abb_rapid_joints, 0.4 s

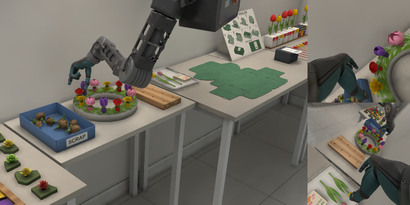R joints 39 79 -70 115 80 -54 -45, 363 -348 194, -6 -34 -94, 19 92 -34, 47, tips 15 4 124, 15 89 125, 7 43 74, -10 40 66. L joints 15 17 -42 94 -17 -76 32, 527 157 134, 4 42 -91, -100 9 0, 54, tips 15 1 125, 15 -94 125, 6 -44 75, -10 -40 66. Torso joints 531. Base. Camera -508 1560 866, 38 -82 -43, -90 -44 4
T_ROB_R: MoveAbsJ [38.9,79.0,-69.9,115.4,80.3,-54.3,-45.3], vmax, fine, tool0;
T_ROB_R: g_MoveTo 47.0;
T_ROB_R: Set_thumb [14.9,4.3,124.4];
T_ROB_R: Set_index [15.4,89.2,125.0];
T_ROB_R: Set_middle [6.5,43.4,73.8];
T_ROB_R: Set_ring [-10.0,40.4,65.6];
T_ROB_L: MoveAbsJ [15.0,17.0,-42.2,93.6,-17.4,-75.7,31.6], vmax, fine, tool0;
T_ROB_L: g_MoveTo 54.3;
T_ROB_L: Set_thumb [14.9,0.5,124.6];
T_ROB_L: Set_index [14.8,-93.8,125.3];
T_ROB_L: Set_middle [5.7,-43.7,74.6];
T_ROB_L: Set_ring [-10.1,-40.2,66.1];
Set_torso [531.5];
Set_base [0.0,0.0,0.0];

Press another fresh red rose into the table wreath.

T_ROB_R: MoveAbsJ [38.9,79.0,-69.9,115.4,80.2,-54.3,-45.2], vmax, fine, tool0;
T_ROB_R: g_MoveTo 46.9;
T_ROB_R: Set_thumb [14.9,3.6,124.1];
T_ROB_R: Set_index [15.4,89.9,125.0];
T_ROB_R: Set_middle [6.5,43.4,73.9];
T_ROB_R: Set_ring [-9.9,40.4,65.8];
T_ROB_L: MoveAbsJ [5.6,30.3,-35.1,109.6,-11.3,-76.3,29.2], vmax, fine, tool0;
T_ROB_L: g_MoveTo 53.9;
T_ROB_L: Set_thumb [14.9,0.4,124.6];
T_ROB_L: Set_index [14.9,-93.8,125.2];
T_ROB_L: Set_middle [5.7,-43.7,74.4];
T_ROB_L: Set_ring [-10.2,-40.3,65.5];
